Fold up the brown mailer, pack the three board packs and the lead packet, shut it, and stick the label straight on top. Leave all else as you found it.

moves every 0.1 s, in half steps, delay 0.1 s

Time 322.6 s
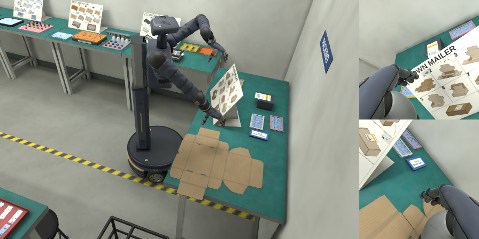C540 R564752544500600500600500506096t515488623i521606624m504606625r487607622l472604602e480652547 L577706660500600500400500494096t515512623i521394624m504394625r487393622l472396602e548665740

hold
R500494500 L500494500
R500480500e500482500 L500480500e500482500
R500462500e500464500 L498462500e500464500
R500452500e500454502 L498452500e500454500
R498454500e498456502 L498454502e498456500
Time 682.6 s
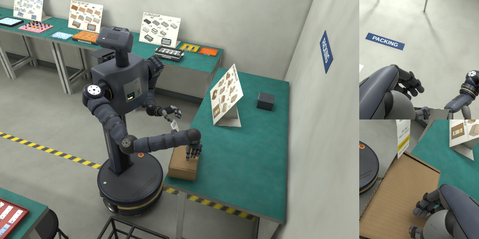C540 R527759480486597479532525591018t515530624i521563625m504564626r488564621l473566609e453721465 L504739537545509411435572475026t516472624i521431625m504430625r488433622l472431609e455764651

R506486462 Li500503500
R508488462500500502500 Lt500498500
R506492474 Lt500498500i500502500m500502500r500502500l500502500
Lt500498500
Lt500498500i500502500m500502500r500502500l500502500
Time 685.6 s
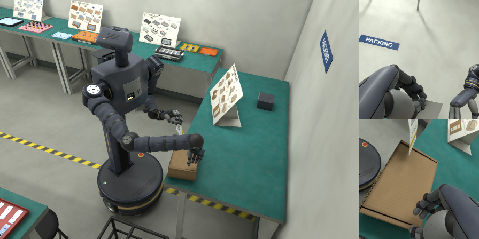C540 R527756469485597479531525592018t515530624i521563625m504564626r488564621l473566609e454717464 L510739523548514413439576479000t516455622i521447624m504445624r488448622l472446609e459772634

R494500490 L525498438512496494500t500499499e557522437
R494500488 L525498436512496494500e561516439
L523502442508498496500e561510445
R500502498 L519508450i499501499m500502500r500501500l500501500e554504455
R500500500 L516510456502500500500t501498500e550500461
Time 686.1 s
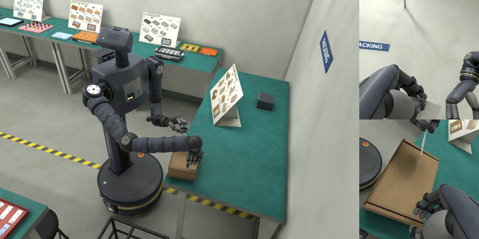C540 R526757467485597479532525592018t515530624i521563625m504564626r488564621l473566609e453717463 L517740506551519416443581484000t515455621i521447624m504445624r488448622l472446609e475776618

L516510458e536500462
L516512458e520500460
L514512456i500502500r500501500
R500500500 L508506470
L502502490l500501500
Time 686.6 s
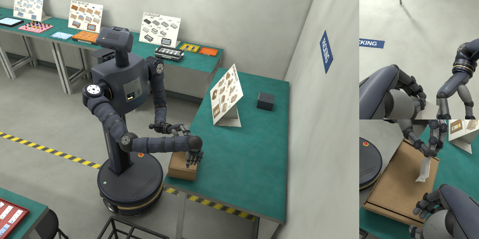C540 R526757467485597479531525592018t515530624i521563625m504564626r488564621l473566609e453717463 L521743495551520416443581484000t515455622i520445625m504446625r488449622l472447609e481776608

Lt501497499i500504499
Lm500501500
Lr500501500
hold
L500498500
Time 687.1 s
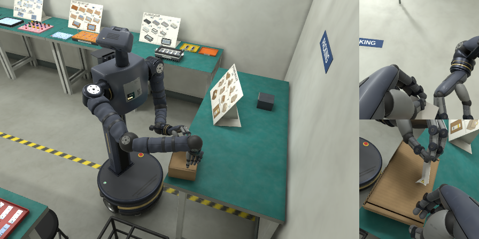C540 R526757467485597479531525592018t515530624i521563625m504564626r488564621l473566609e453717463 L521743494551520416443581485000t515456622i521446625m504446625r488450622l472448609e481776608

L496492502t501496499e510500500
L494486504e516498500
L492484504i500504499l500501500e516498500
L492484502m500502500e512498498
L492484502m500502499
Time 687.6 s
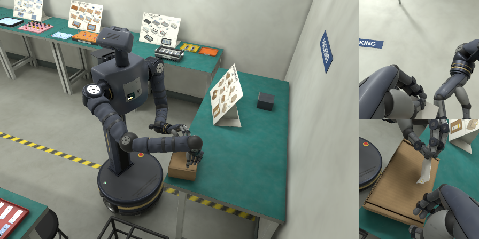C540 R526757467485597479531525592018t515530624i521563625m504564626r488564621l473566609e453717463 L520740495551520416443581485000t515455622i521446625m504447625r488450622l472448609e484776608

L494486502i500505498r500501500
L496492502t501495498l500501500
hold
hold
R492498474 L514500490
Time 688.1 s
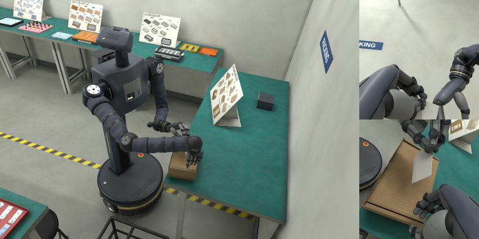C540 R526757467485597479531525592018t515530624i521563625m504564626r488564621l473566609e453717463 L519738495551520416443581485000t515455622i522447625m504447624r488451622l472450609e484776608

R487498448 L526498480
R485498444 L530498474
R486498454 L530500472
R492498474 L532500472
L532502472
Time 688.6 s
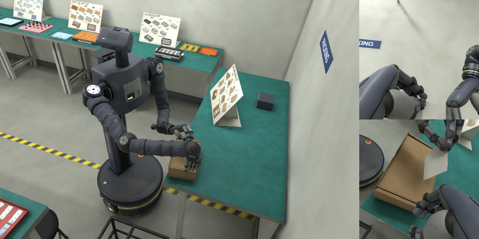C540 R523756455485597479532525592018t515530624i521563625m504564626r488564621l473566609e451714461 L526738489551520416443581485000t515455622i522447625m504447624r488451622l472450609e488775601

L526506478
L514510486
L496512498
L484514508
L476516514
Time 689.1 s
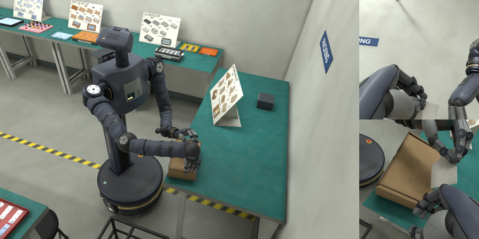C540 R523756455485597479531525592018t515530624i521563625m504564626r488564621l473566609e451714461 L529740486551520416443581485000t515455622i522447625m504447624r488451622l472450609e489774600

L472518516t501496499
L470518516
L470518516t501497499i499503499m500501500
L478514514t500499500i500501500
L486508510t500500499i500499500m500499500
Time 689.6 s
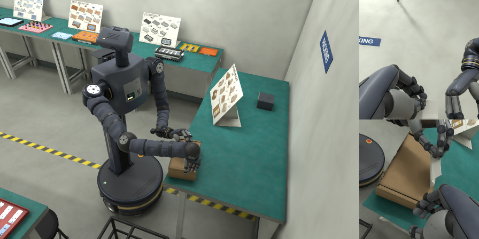C540 R523756455485597479531525592018t515530624i521563625m504564626r488564621l473566609e451714461 L522745490551520416443581485000t515455623i521446625m504448625r488451622l472450609e484776605

L490506508t500502500i500499500m500498500r500498500l500498500e502500510
L492504508t500499500i500501500m500500499r500499500l500499500
L492502508t500501500i500500499m500499500r500499500l500499500
L492504508t500503500i500497500m500496500r500496500l500496500
L492504508t500509501i500494500m500493501r500492500l500490500
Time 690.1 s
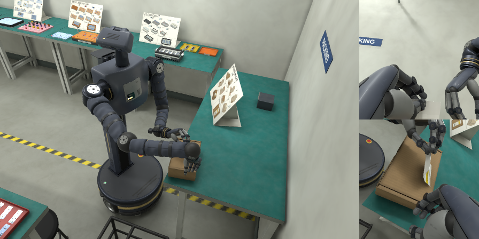C540 R523756455485597479531525592018t515530624i521563625m504564626r488564621l473566609e451714461 L519746492551520416443581485000t514457623i522445625m504446624r488450622l472448609e484776607

L492506508t501509501i500496500m500495500r500492500
L490512508t501512501i500496500m500495501r500491500l500493500
L486518510t501510501l500495500
L484524512t500508501
L482528512i499499500
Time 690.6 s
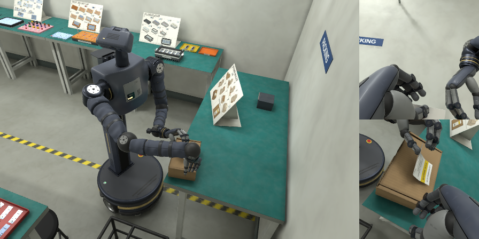C540 R523756455485597479531525592018t515530624i521563625m504564626r488564621l473566609e451714461 L516749494551520416443581485019t515472624i522439625m504438625r488438622l472436609e482776610

R502500506 L484528510t500501500
R502502512 L486524508t500499500
R504504520 L492518506t500498500
R504504526 L496514504t500497500
R506504530 L496512502t500497500
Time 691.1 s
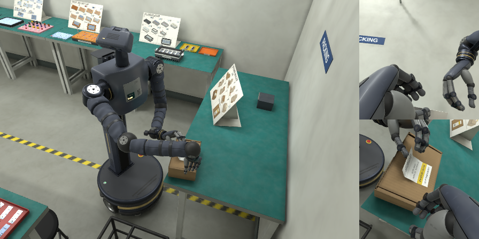C540 R523757458485597479531525592018t515530624i521563625m504564626r488564621l473566609e451716461 L513756497551520416443581484020t515473624i521438625m504438625r488437622l472435609e481776613

R506504530e498502500 L494512502t500497500
R506506530e500504502 L494512502
R506504528 L496512502t499498500
R506506530 L496510502
R506504528 L498510504
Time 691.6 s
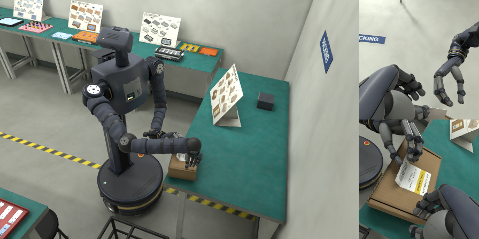C540 R525758466485596479531525591018t515530624i521563625m504564626r488564621l473566609e452718462 L512759497551520416443581485016t515469624i521438625m504438625r488437622l472435609e481776613

R502502518 L498506502
hold
hold
hold
R498502514 L502500500500502500500
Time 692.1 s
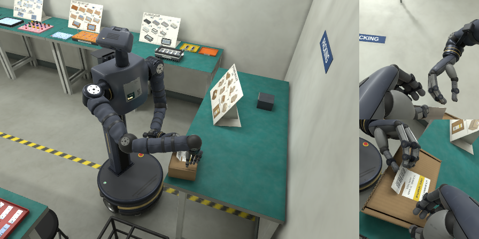C540 R525759469485597479531525592018t515530624i521563625m504564626r488564621l473566609e452718463 L511760497551520416443581485015t515468624i521438625m504438625r488437622l472435609e481776614

R496506530 L504500502500504500500
R494506536 L504500502t501501500
R494506534 L504500500500504500500
R494506534 L504500500
R494506534 L504500500500504500500
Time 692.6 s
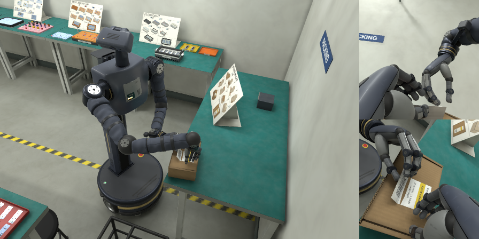C540 R524760477485596478531525591018t515530624i521563625m504564626r488564621l473566609e450722463 L512760498548520415443581486015t515468624i521438625m504438625r488437622l472435609e482776615

R496508534
R498514534 L502500500t499502500
R500518532
R502518528
R502518516
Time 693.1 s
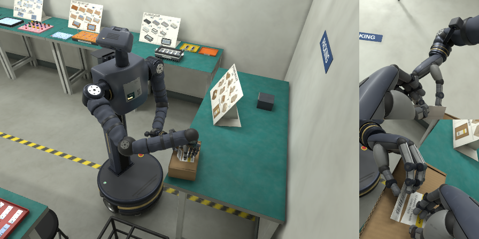C540 R523763486485596479531525591018t515530624i521563625m504564626r488564621l473566609e450726465 L512760498547520414443581487015t516468624i521438625m504438625r488437622l472435609e483776615

R500518506
R500516500 Lt498501501
R500514498
R500518496
R500522496
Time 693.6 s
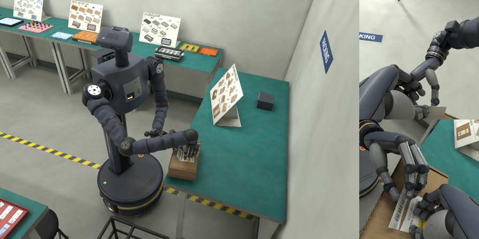C540 R523766488486597479531525592016t515530624i521562625m504561624r488564621l473566609e450728466 L512760498547520414443581487016t515469625i521438625m504438625r488437622l472435609e483775615

Ri499503501m499504502
Ri499504502m499506502
R498520492i500505502m499507503r500502501
Ri500506502m500508503
Ri500507502m500508503r500503501 Lt498500499
Ri500508502m500509503
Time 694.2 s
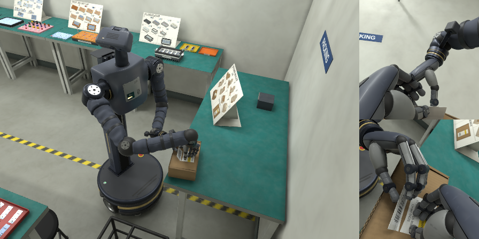C540 R523766489486597479532524592015t515530624i521560624m504560624r488563621l473566609e450728466 L512760498547520414443581487017t515470625i521438625m504438625r488437622l472435609e483775615

hold
Ri500508503m500509504 Lt501499500
Ri500508503m500509504r499502501
Ri500509503m500510504
Ri500510502 L504502496
Rm500510504 L506504496
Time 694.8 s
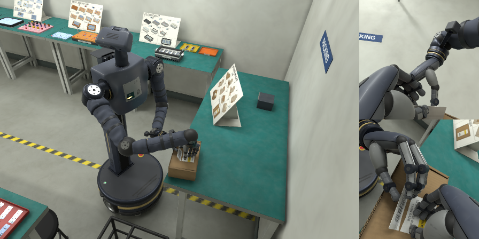C540 R523766488486597479532524592016t515530624i521561625m504562624r487565622l473566609e450728466 L512760498547520414443581487016t515469624i521438625m504438625r488437622l472435609e483776615

Ri501511502r500501501
Rm499511504
hold
Ri501511502
Ri501512502m499511504 L500498498
L494494500
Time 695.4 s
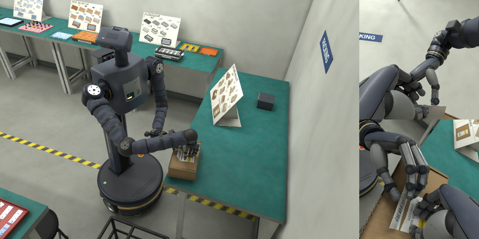C540 R523766488487597479532524592017t515530624i521562625m504563625r487565622l473566609e450728466 L512760498547520414443581487016t515468624i521438625m504438625r488437622l472435609e483776615

Rm499512504 L488494502t500501500i500499500m500499500l500499500
Ri501512502m499512505r501500500 L488494502
L490492502e500500502
L490490500
L490492500r500499500
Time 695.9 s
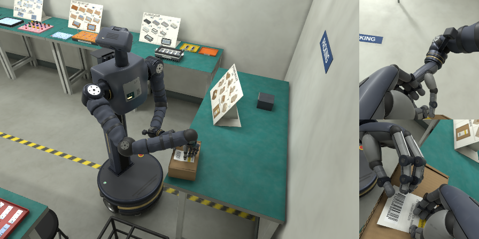C540 R523766488487597479532524592017t515530624i521563625m504563625r488565622l473566609e450728466 L508757499547520414443581487017t515469624i521437625m504437625r488437622l472434609e482776616

Ri501512503m499512505 L488492502
Rm499513505 L492494502
Rr499500500
Ri501512502
hold
Ri501513502
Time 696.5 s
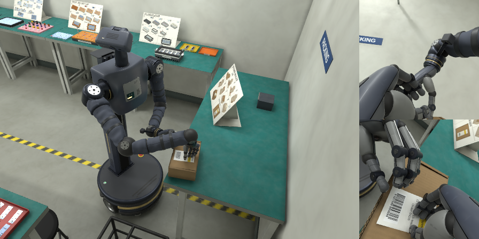C540 R523766488487597479532524592018t515530624i521563626m504563625r487565622l473566609e450728466 L506756499547520414443581487017t515469624i521437625m504437625r488436622l472434609e480776616

R500524494 L498494518t500504500i500497500m500497500r500497500l500497500
R500522488 L485478554
R500520484 L477468580t500506500i500494500m500494500r500494500l500494500
R500518480m499511505 L477466586r500496500
R500520478i500509501 L487466586t501506500i500493500m500493500r500493500l500493500e505476584
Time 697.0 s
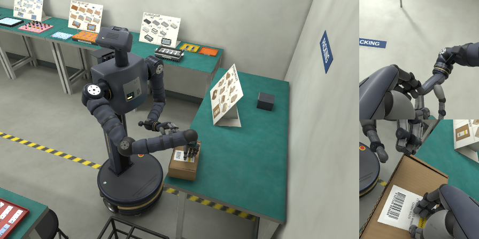C540 R523765487487597479531524592022t515530624i521567626m504567626r487565622l473566609e450727465 L502750512547520414443581487027t514475624i521432625m504432625r488431622l472429609e478775626

R500520476i500506501m499508504 L499468584
R500522472i500503500m499506503 L507470584t500507500i500494500m500493500r500493500l500494500
R500524472i500499500m499504503 L509470584i500495500l500496500
R500524482i499496499m499502502 L507476564i500497500l500497500
R502524504i499494499m499501502 L506488526
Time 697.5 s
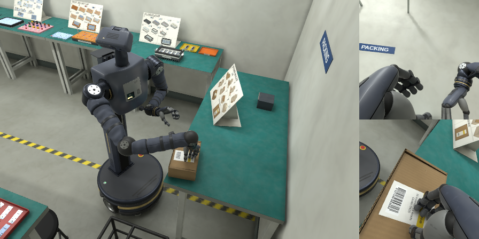C540 R524765484487597480531523592025t515530624i522572627m504568627r487565622l473566609e450726465 L501741538547520414442581487045t515483624i521423625m504423625r487422622l472421609e482763653

R504522520i499494499m499502502 L504498500
R506520528i500496499m500504502
R508516536i500499500m500508503
R508512544i500503501m500511504
R506512536i500504502m500513504
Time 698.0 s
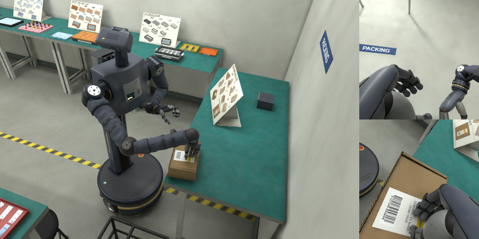C540 R525766492486597479532525591014t515530624i521560624m504559624r487563621l473566609e452728468 L501740538547520414443581487045t515483624i521423625m504423625r487422622l472420609e482763654

Ri501505502
R500512504i501506502m500514505
Ri501507502m500514505r500503501
Ri501508502m500515505
Rm499516505
Ri501509502
Rm499517505 L502502502
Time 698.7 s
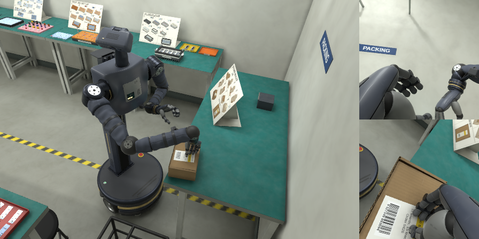C540 R526766494486597479532525591016t515530624i521561625m504561625r487564622l473566609e453728468 L501740538547520414443581487045t515483624i521423625m504423625r487422622l472420609e482763654

Ri500509502r501502500 L502502504
Ri500509502m500517505
Ri500509502
Rm500517504r499500500
R498514502500500502500i501510501m500518504r499499500
R486516504
